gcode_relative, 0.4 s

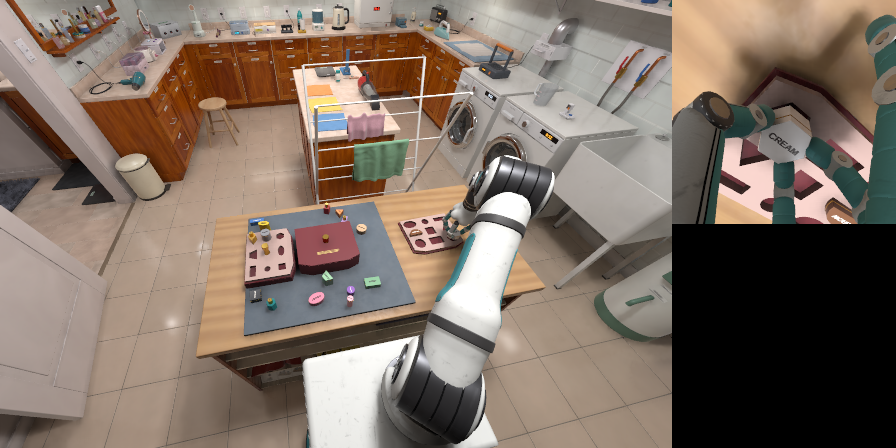R 558 -419 52, 2 0 -100, 16 99 0, 35, tips 0 -25 146, 90 -29 145, 15 20 146, -15 21 146, -94 -30 144. Base. Camera 19 169 840, 64 -12 -76, -19 -98 0

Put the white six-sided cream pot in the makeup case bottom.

G91 G1 X0.4 Y1.1 Z-0.4 A0.0 B0.0 C0.0 S19.6
M100 (ring) -1.4 -1.5 -0.6
